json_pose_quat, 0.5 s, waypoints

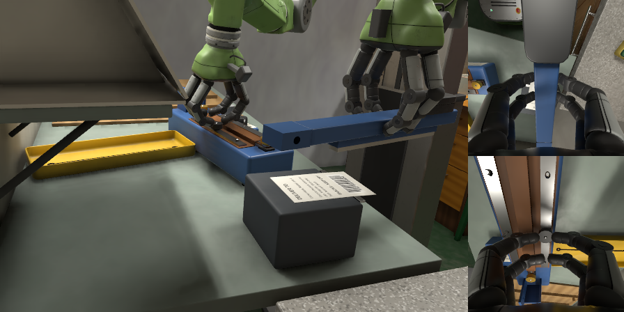R 556 66 77, 1 -17 -99, 100 5 0, 16, tips 19 -16 130, 18 16 131, -18 10 128, -18 -10 128. L 482 396 160, 0 0 -100, 1 100 0, 29, tips 18 22 146, 18 -23 146, -18 -23 146, -18 22 146. Base. Camera 926 732 292, -50 -79 -35, -85 52 5
{"right": {"position": [0.556, 0.066, 0.077], "rotation": [0.061, 0.687, 0.722, -0.056], "gripper": 0.016, "thumb": [0.019, -0.016, 0.130], "index": [0.018, 0.016, 0.131], "middle": [-0.018, 0.010, 0.128], "ring": [-0.018, -0.010, 0.128]}, "left": {"position": [0.482, 0.396, 0.160], "rotation": [0.001, 0.004, 1.000, -0.001], "gripper": 0.029, "thumb": [0.018, 0.022, 0.146], "index": [0.018, -0.023, 0.146], "middle": [-0.018, -0.023, 0.146], "ring": [-0.018, 0.022, 0.146]}, "base": [0.000, 0.000, 0.000]}

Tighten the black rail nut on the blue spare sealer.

{"right": {"position": [0.561, 0.065, 0.075], "rotation": [0.071, 0.586, 0.805, -0.051], "gripper": 0.021, "thumb": [0.019, -0.019, 0.130], "index": [0.018, 0.018, 0.130], "middle": [-0.018, 0.012, 0.128], "ring": [-0.018, -0.012, 0.128]}, "left": {"position": [0.483, 0.396, 0.161], "gripper": 0.014, "thumb": [0.018, -0.011, 0.129], "index": [0.019, 0.023, 0.118], "middle": [-0.017, 0.023, 0.118], "ring": [-0.017, -0.024, 0.117]}}
